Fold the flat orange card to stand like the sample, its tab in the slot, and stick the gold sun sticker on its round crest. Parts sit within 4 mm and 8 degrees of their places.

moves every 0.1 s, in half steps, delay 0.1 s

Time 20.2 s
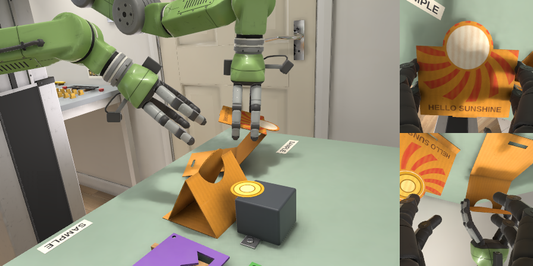C519 R492546401573568504489507599102t519426647i518544647m482544647r482454647e372499382 L521555421491600501488500401126t518572647i518430647m482428646r482570647e464493465

R497490475497494507500i500488500m500488500r500512500e503508529 L496504501498500489500e486506508
R494490477497494507500i500488500m500488500r500512500 L496502501500500490500
R496490479496492509500i500487500m500488500r500513500 L496502501500500488500
R500488480496490511500t500504500i500497499m500498499r500503499 L496502501499500485500
R504488478496488511500t500513502i500489496m500489496r500511496 L498506502497500485500
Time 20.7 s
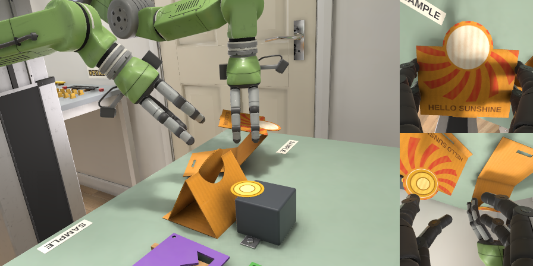C519 R491544395567574506482509598086t519425647i518527647m482527647r482471647e372500390 L521557420500600500488500401126t518572647i518430647m482428646r482570647e459495467

R504488478496488511500t500505500i500496500m500496500r500504500 L498506502497500485500
R504488480495488513500t500506499 L498506502498500487500
R504488478495486515500t500508499r500501502 L496506501499500485500
R506482467492480521500t500514499 L496508501498500477500
R509478453488472530500t500516499 L496512501496500467500
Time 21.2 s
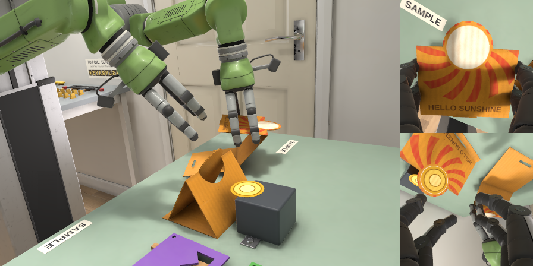C519 R492541390558581510470510595068t519437647i518521647m482521647r482478647e382508395 L521558420513599498488499401126t518572647i518430647m482428646r482570647e453499471

R514476450487468534500t500517500 L498512502495500462500m500512504r500480505
R519478455487468536500t500516500 L500514502495500462500
R525484464487468536500t500513500 L500514500495500460500
R532490472487468536500t500512500 L498514500495500460500
R535494478489468535500t500512500 L496510501495500462500
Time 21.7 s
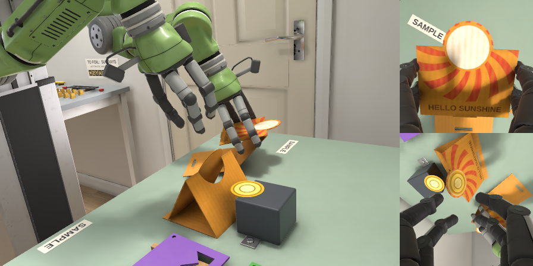C519 R496537378530595513444506583043t519462647i518521647m482521647r482479647e409507391 L522561420542590494488499401126t518572647i518430647m482428646r482570647e441504479

R534494482490470533500t500512500 L493506503495500464500
R531496486488470530500t500504499i500494498m500493498r500506498 L489504504495500462500
R527498485488472528500t500511496i500482493m500481493r500519493 L485504503495500462500
R518498489492478521500t500504500i500501500m500501500r500499500 L479504504495500462500
R509498494495486513500t500506499i500496499m500496499r500504499 L477502504495500462500
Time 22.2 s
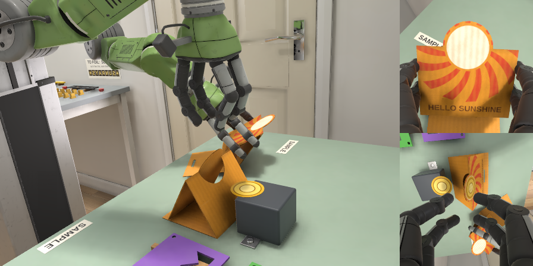C519 R503536373498600509424493565023t519476646i518515645m482515645r482485645e433495385 L521563421569572490488499401126t518572647i518430647m482428646r482570647e433508489

R502498498t500499502i500511503m500511503r500489503 L475504503495500460500
Rm500507502 L475506503495500460500
L475510503495498462500
R498500500i500503501r500497501 L477512504495498462500
L477512502496500467500
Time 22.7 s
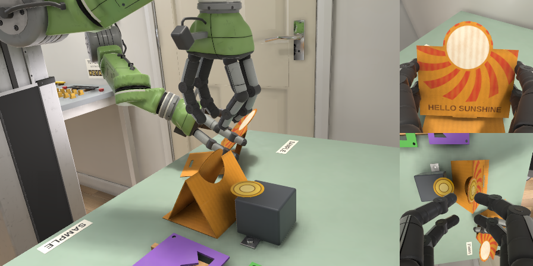C519 R505535372492599506421490560025t519479647i518520646m482520646r482480646e437492384 L515564421589545488487499401126t518572647i518430647m482428646r482570647e431511496

L473514503497500473500
L469514504497500483500
L468514506
L479510504
L489508504
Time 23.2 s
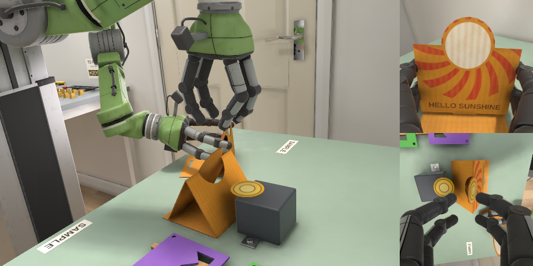C519 R505536372492599506421490560026t519479647i518521647m482521647r482479647e437492384 L509566422596525487487498401126t519572647i518430647m482427646r482569647e433513496

Lt500493502m500511504
hold
L500504502
hold
hold
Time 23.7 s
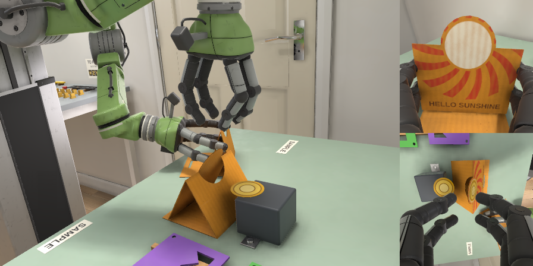C519 R505536371492599506421490560026t519479647i518521647m482521647r482479647e437492384 L507566422596525487487498401126t519572646i518429647m482427646r482569647e433513496

hold
hold
R500500502
hold
hold
R500500500
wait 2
L497504504
L491504504501500504500
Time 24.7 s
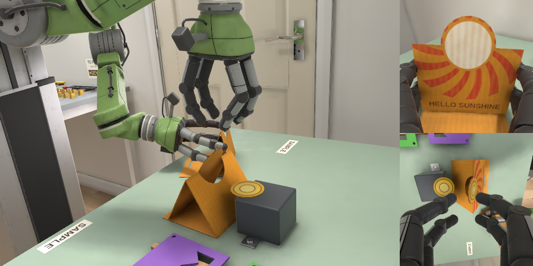C519 R505536372492599506421490560026t519479647i518521647m482521647r482479647e437492384 L507566422596525487487498401126t519572646i518430647m482427646r482569647e433513496

L485504505501500506500
L480504506500500508500
L478504506502500513500
L477502506501500515500
L478502506501498515500
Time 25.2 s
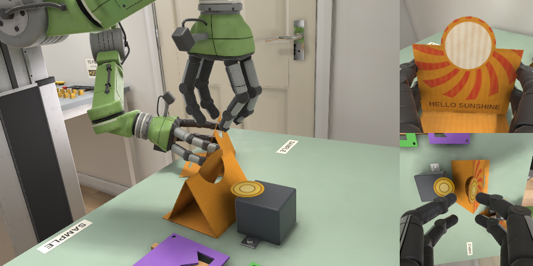C519 R505536372492599506421490560026t519479647i518521647m482521647r482479647e437492384 L503567423594532487487498401126t519572646i518430647m482427647r482569647e433512498

L483502505501498515500
L487500502502500511500
hold
hold
hold
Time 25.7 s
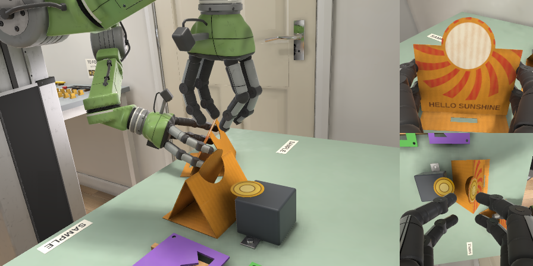C519 R505536372492599506421490560026t519479647i518521647m482521647r482479647e437492384 L500567424591539488487498401126t518572646i518430647m482427647r482569647e433511501

hold
hold
L500502502
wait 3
L500502502500500498500m500511503r500480505
L500502502499500496500
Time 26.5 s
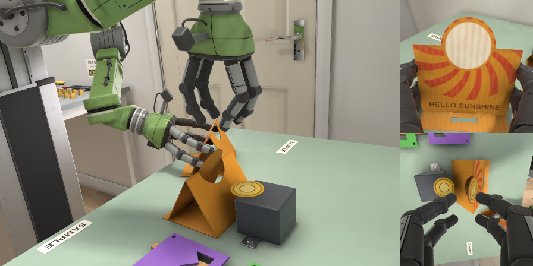C519 R505536372492599506421490560026t519479647i518521647m482521647r482479647e437492384 L500568424591539488487498401126t518572646i518430647m482427647r482569647e433511501

L497504504
L495504503
L491506502502500502500
L489506504501500506500
L489504504500500508500
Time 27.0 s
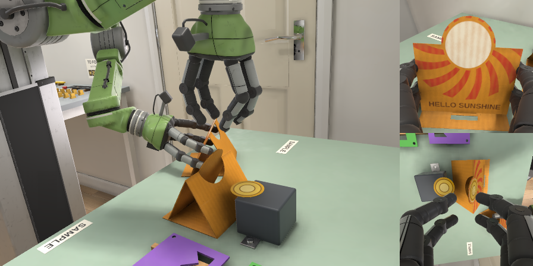C519 R505536372492599506421490560026t519479647i518521647m482521647r482479647e437492384 L499568424592538487487498401126t519572646i518430647m482428646r482570647e434511501

L489504504502500509500
L489506504503500507500
L489504502501500506500
L489504502501500506500
L489504504501500506500
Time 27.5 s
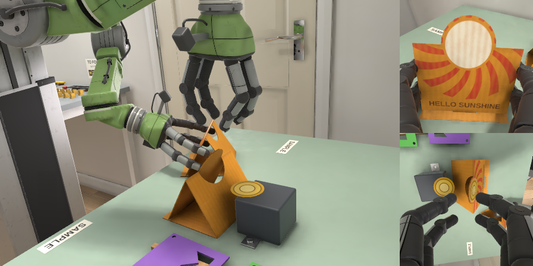C519 R505536372492599506421490560026t519479647i518521647m482521647r482479647e437492384 L497569424589544488487498401126t519572646i518430647m482428646r482569647e434510502

L491504502501500506500
L495502503
L500502502500500498500
L504502503501500494500
L506500501499500494500
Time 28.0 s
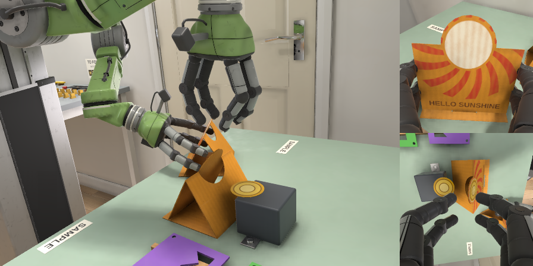C519 R505536372492599506421490560026t519479647i518521647m482521647r482479647e437492384 L496569424588545488487498401126t519572646i518430647m482427646r482569647e434510503

L506500501499500496500
L504500501
L502500500500500498500
hold
Lm500509503
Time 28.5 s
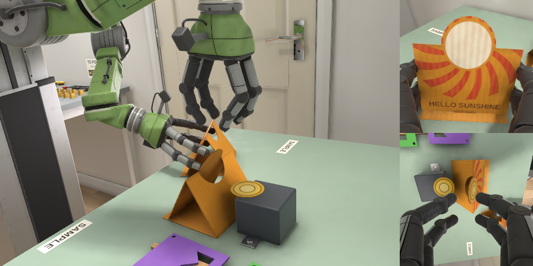C519 R505536372492599506421490560026t519479647i518521647m482521647r482479647e437492384 L497569424590543488487498401126t519572646i518430647m482428646r482569647e434510502

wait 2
R498504502503500505500 Lt500496501i500510503m500505502r500490503
R498512502506500511500 Lt500501500i500500501m500501500r500500501
R496526499513500519500e529478487 L500498502i500499500m500499500r500501500e500502498
R496536497518500524500e540470483 Lt500502500i500499500m500499500r500501500e500502502
R494542499519500526500e545472480 L498498502t500502500i500499500m500498500r500500501
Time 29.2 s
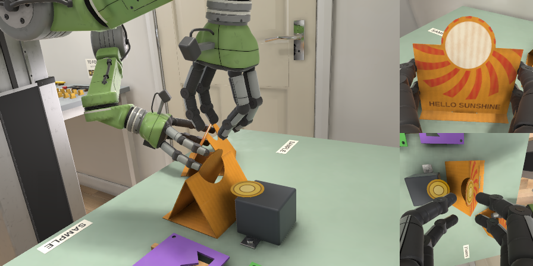C519 R504540372482598513422478559026t519479647i518521647m482521647r482479647e440490383 L497568425590543488487498401126t519574646i518427646m482425646r482573646e434511502

R492540500517500526500e545476480 Lt500502499i500499499m500498499r500501500e500500500
R489536504514500521500e536484484 L498498502t500507496i500492496m500492496r500508496
R488532508511500514500e527488489 L498498502i500490495m500493496r500509495e500502502
R488528508510502512500e520492492 L496496501i500492496m500495497e500500502
R488526508508502510500t500503500i500497500m500497500r500503500e518498493 L489492502500498502500i500497498m500499499r500503498e502500502
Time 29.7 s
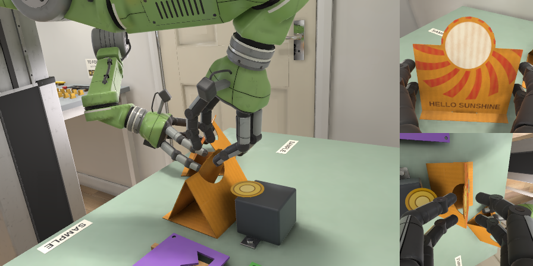C519 R502549373464590526429456554026t519479647i518521647m482521647r482479647e450484378 L497568425590543488487498401126t519581643i518419643m482418642r482581643e434510503

R491520504505500507500t500505500i500495500m500495500r500505500 L473478505497494504500
R493512503503500505500t500505500m500495500r500505500 L456464506493490507500t500491505i500504502m500503502r500496502
R496504501t500505500i500495500m500495500r500505500 L453456509489486514500t500485505i500509505m500508505r500491505
R498500502t500505500i500495500m500495500r500505500 L461454513486480520500t500487504i500511505m500511505r500488505
Rt500505500i500495500m500495500r500505500 L474458517484476521500i500511503m500512503r500489503
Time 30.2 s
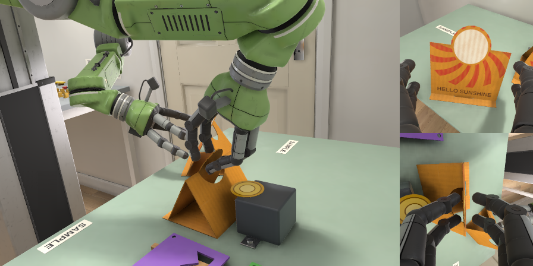C519 R501553374460586530432450553014t519486647i518516647m482515647r482484647e453484377 L489561427587549492495492400126t519571646i518423644m482422645r482577645e435509505

Rt500505500i500495500m500495500r500505500 L484462517483474523500t500499500i500510501m500512501r500490501
Rt500505500i500495500m500495500r500505500 L493464517481474525500i500512500m500512500r500488500
Rt500505500i500495500m500495500r500506500 L497464514481474525500t500499500i500512500m500511500r500489500
Rt500505500i500495500m500495500r500506500 L502464513483474523500t500494500i500512500m500511500r500489500
Ri500495500m500495500r500505500 L507464507483474523500t500490500i500512500m500511500r500489500
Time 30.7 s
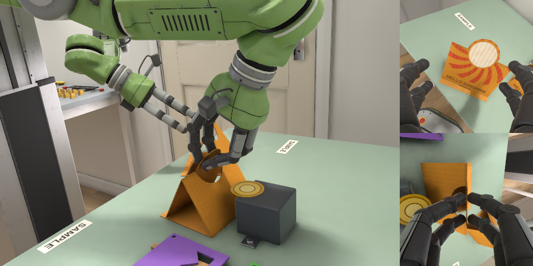C519 R501553374460586530432450553000t519493647i518509647m482508647r482492647e453484377 L486552431575566501521478405111t519567647i518441647m482441647r482559647e434507507

Rt500503498i500495497m500495497r500505497 L511464504481474523500t500490500i500512500m500511500r500489500
Rt500506496i500490494m500490494r500509494 L514464501481474523500t500491500i500512500m500512500r500489500
Rt500509495i500486493m500487493r500513493 L514464501481474523500t500492500i500512500m500512500r500488500
Rt500508496i500488494m500488494r500512494 L516464501481474525500t500491500i500512500m500512500r500488500
R498496502 L516466501483474525500t500491500i500512500m500512500r500488500
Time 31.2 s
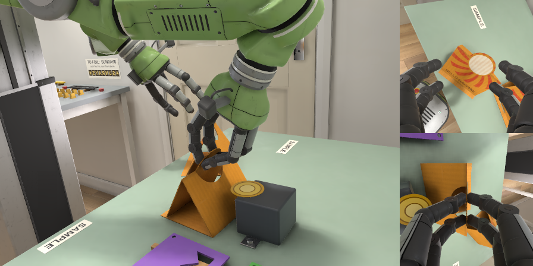C519 R501553374460587530432450553000t519494646i518507646m482506646r482494646e453484377 L489544432558581504547471417078t519552647i518459647m482458647r482543647e431505502

R495492503 L516466501483474523500t500490500i500512500m500512500r500488500
R495488505 L516468499483474523500t500490500i500512500m500512500r500488500
R493486505 L519470496481474523500t500490500i500512500m500512500r500488500
R495488503 L522476490481474523500t500488500i500505500m500506500r500493500
R495492503 L527484487481474525500t500488500i500505500m500506500r500494500
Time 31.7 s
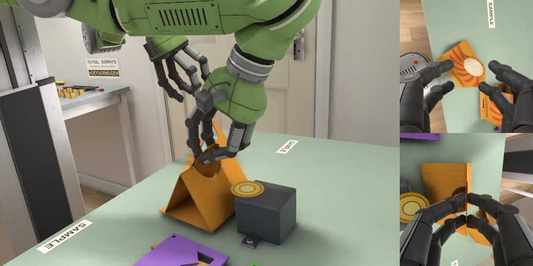C519 R500551375460587530431450553000t519494646i518507646m482506646r482494646e452483378 L494536431538593502571472435045t519537647i518476647m482475647r482525647e431504493

R498494502 L530488481483474525500t500487500i500503500r500496500
L532490480483474523500t500498499m500503499r500497499
L533490478481474523500t500495499i500509498m500509498r500491498
L532492480481474523500t500495500i500501500m500501500r500499500
L532490482481474525500t500495499i500503499m500503499r500497499
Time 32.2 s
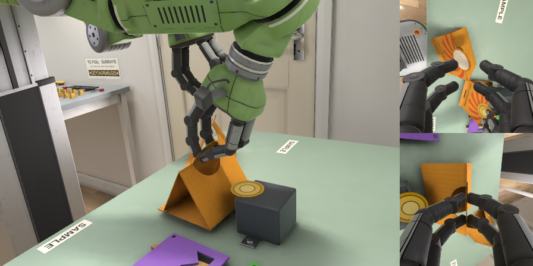C519 R500550375460587530432450553000t519494646i518507646m482506646r482494646e452482378 L501534425517598493589482457027t519525646i518482646m482482646r482518646e440503481

L530490481481474523500t500499500i500497501m500497501r500503501
L530492481481476523500t500499500
L528494481482478521500
L523492486486482518500
L514494490490486512500
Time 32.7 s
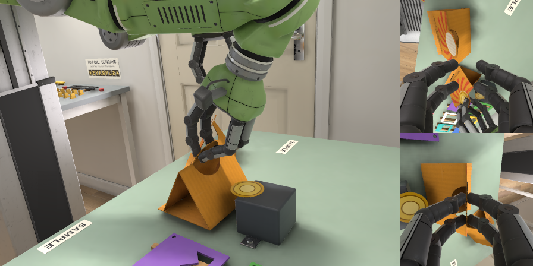C519 R500550375460587530432450553000t519494646i518507646m482506646r482494646e452482378 L509532419499598479598497479024t519521646i518481647m482481647r482519647e451501474

L507496497
hold
hold
L498498502500500500500
hold
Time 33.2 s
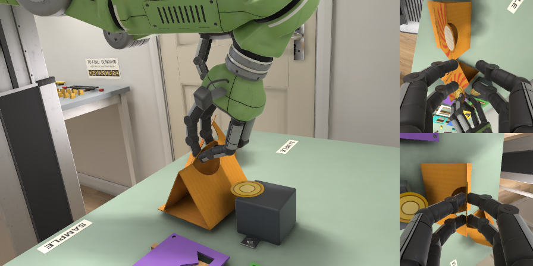C519 R500550375460587530432450553000t519494646i518507646m482506646r482494646e452482378 L510531419496597476599500484024t519520647i518480647m482481647r482519647e454501473

hold
hold
R489496504
R474494509
R454492518
R437488522
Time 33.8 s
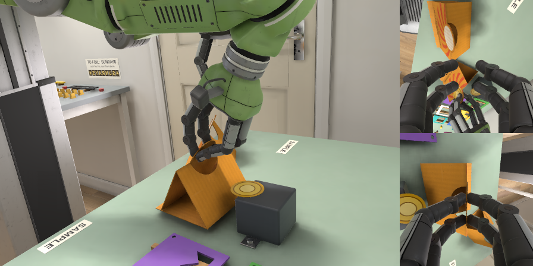C519 R498550375460587530432450553000t519494646i518507646m482506646r482494646e450482378 L511531418496597476599500484024t519520647i518480647m482481647r482519647e454501473

R424488522
R420490515
R423496497
R431498479
R438502460
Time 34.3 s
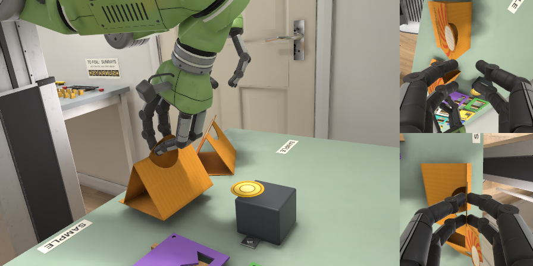C519 R480548379461587530431451553000t519494646i518507646m482506646r482494646e432482383 L510531419496597476599500484024t519520647i518480647m482481647r482519647e454501473

R443504446
R444506440
R448506443e481504494
R458512451e487516495 Le500494502
R469518461
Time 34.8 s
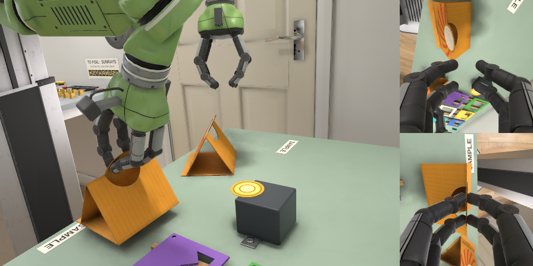C519 R465549366460587531431450553000t519494646i518507646m482506646r482494646e423480383 L510531418496597476599500484024t519520647i518480647m482481647r482519647e454501473

R480518476
R490516490t500506497i500491496m500492496r500508496
R498510498t500502499i500497499m500497499r500503499
R500506500t500499500i500501500m500501500r500499500
Rt500499500i500501500m500501500r500499500
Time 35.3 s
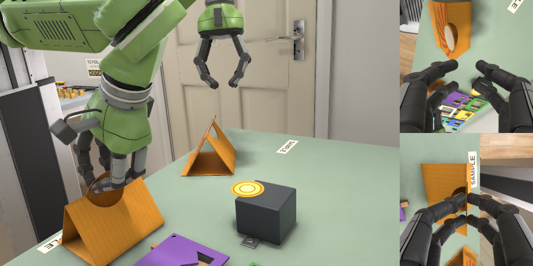C519 R461553360460586530432450553000t519494646i518507646m482507646r482493646e422484382 L510531418496597476599500484024t519520647i518480647m482481647r482519647e454500473

Rt500498500i500502500m500502500r500498500
Rt500497500i500502500m500502500r500498500
Rt500494500i500506500m500506500r500494500
Rt500489500i500511500m500511500r500489500
Rt500490500m500511500
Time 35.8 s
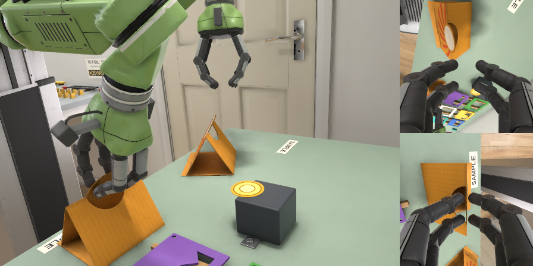C519 R461553360460586530432450553008t519488646i518512646m482511646r482489646e422484382 L510531419496597476599500484024t519520647i518480647m482481647r482519647e454500473

Rt500493500r500493500
Rr500496500
hold
hold
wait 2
Re500512500
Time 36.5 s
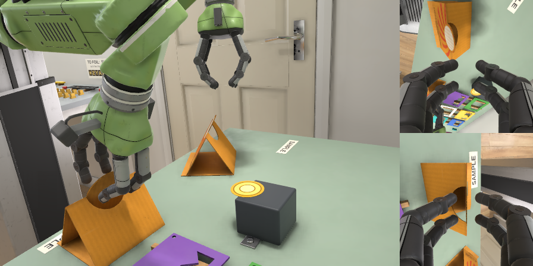C519 R461553360460587530432450553025t519480646i518520646m482521646r482479646e422484382 L510531419496597476599500484024t519520647i518480647m482481647r482519647e454500473

R498498502
R500490500498500498500
R505478497497502495500
R509466496494504491500
R513460494489504484500
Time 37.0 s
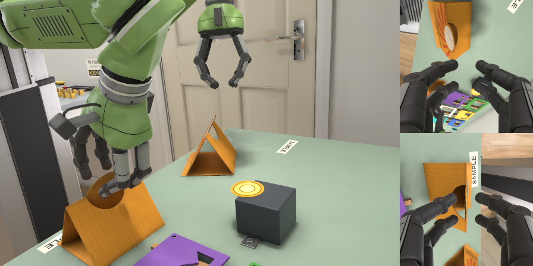C519 R462551360462588529431452554025t519480646i518521646m482521646r482479646e421485383 L510531418496597476599500484024t519520647i518480647m482481647r482519647e454501473

R523460498484502479500
R498498502500500500500
hold
hold
hold
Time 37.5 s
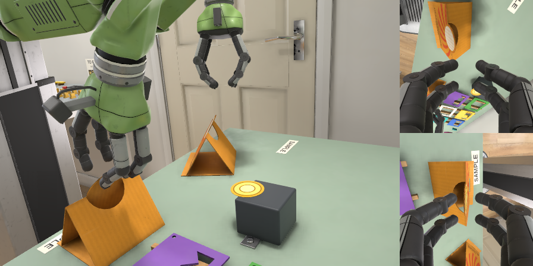C519 R463547359466590527429457556025t519480646i518520646m482521646r482479646e419484384 L510531419496597476599500484024t519520647i518480647m482481647r482519647e454501473

hold
R498498502
R506496499
R517492495498498498500
R535486488497498495500
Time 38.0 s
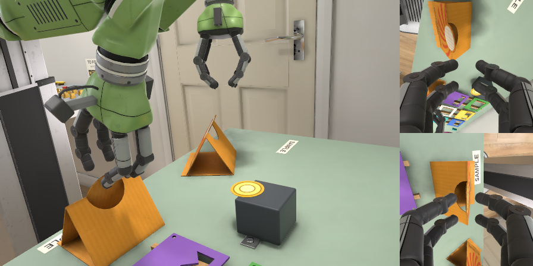C519 R464547359467590527429457556025t519480646i518520646m482521646r482479646e420484384 L510531419496597476599500484024t519520647i518480647m482481647r482519647e454501473

R547482487495498493500
R556482494489498486500
R558486507484498477500
R556488515479498470500e484532517
R553488518478500467500
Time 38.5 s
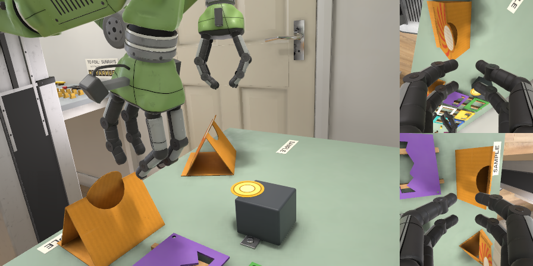C519 R478544357477596517424472558025t519480646i518521646m482521646r482479646e424486382 L511531418496597476599500484024t519520647i518480647m482481647r482519647e454501473

R549492522476500467500
R544496523476500467500
R534502525476500467500
R525504527476500467500
R521506528478500467500
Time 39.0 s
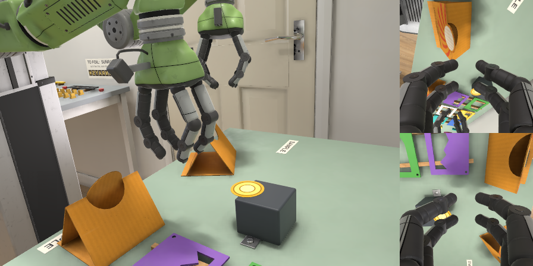C519 R490543362505600495421507560025t519480646i518521646m482521646r482479646e416496388 L510531419496597476599500484024t519520647i518480647m482481647r482519647e454501473

R521506528478500467500
R521506528478502467500
R519506528476502467500
R515510527476500467500
R508512524476498467500
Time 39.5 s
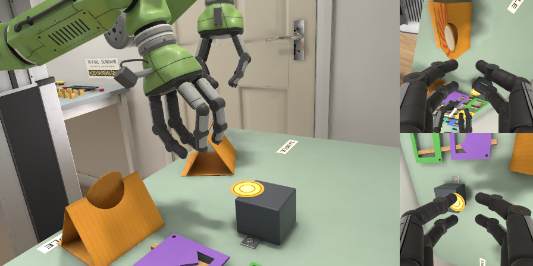C519 R497545368532591474428541555025t519480646i518521646m482521646r482479646e403503391 L510531419496597476599500484024t519520647i518480647m482481647r482519647e454501473

R500514522478500465500
R494518519478500465500
R492518519476500467500
R492520519476500467500
R494518519476498467500
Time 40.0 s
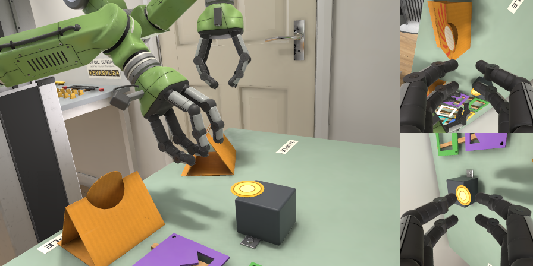C519 R497548373556571456444571543025t519480646i518521646m482521646r482479646e388505388 L510531419496597476599500484024t519520647i518480647m482481647r482519647e454501473

R492518519478498467500
R495516517481500472500
R495512513486500479500
R497506507492500488500
hold
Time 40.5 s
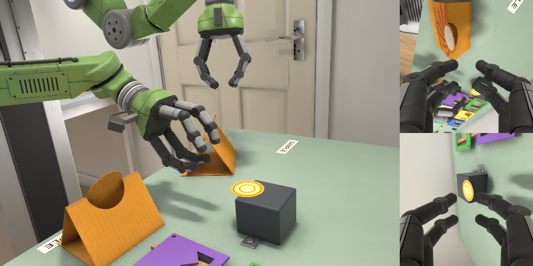C519 R497552376570548447462588529025t519480646i518521646m482521646r482479646e384507380 L510531418496597476599500484024t519520647i518480647m482481647r482519647e454501473

R498500502500500498500
hold
hold
hold
R503504496t500501500i500498500m500499500r500502500e503486505 Le498490502
R510510492t500507498i500490497m500490497r500510497e508488512
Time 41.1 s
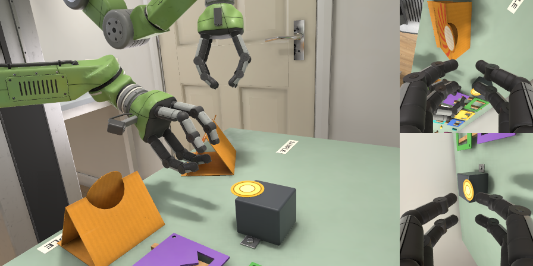C519 R497552376571547447463588528025t519480646i518521646m482521646r482479646e383507379 L510531419496597476599500484024t519520647i518480647m482481647r482519647e454501473

R519518483500498500500t500501500i500498500m500498500r500502500e509498518
R525528478500496502500t500507498i500490497m500489497r500510497e510510524 L498502502
R529530475500496500500t500497502i500504502m500504502r500496502e514510525 L496504501
R529528475500496500500t500497501e518510524 L494508501
R528524479t500496501m500506502e517512519 L491512502e498504502
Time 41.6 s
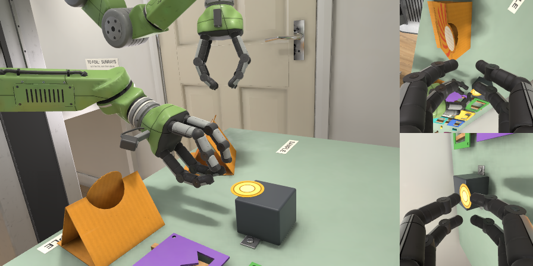C519 R503558371572547448462588527015t519484646i518514645m482515645r482485645e386507384 L510532419496597476599500484024t519520647i518480647m482481647r482519647e454500473

R524518482500498500500 L489512502500498500500
R521514486 L491510502
R517510487t500502500i500497500m500497500r500503500 L494506501
R512508490t500504500i500495500m500495500r500505500 L496504501
R507506493t500504500i500494500r500506500
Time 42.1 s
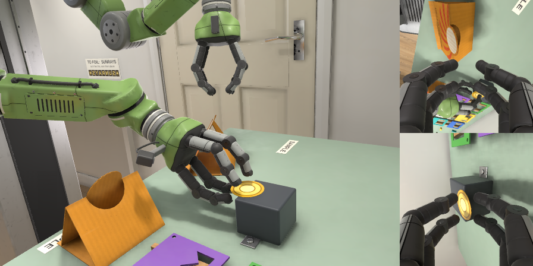C519 R509563367572547449462588527019t519482646i518517647m482518647r482482647e391510388 L509535419496597476599500485024t519520647i518480647m482481647r482519647e452502474

Rt500504500i500494500m500495500r500506500
R500500500t500504500i500494500m500495500r500506500
Rt500504500i500494500m500495500r500506500
Rt500504500i500494500m500495500r500506500
Rt500504500i500494500m500495500r500506500
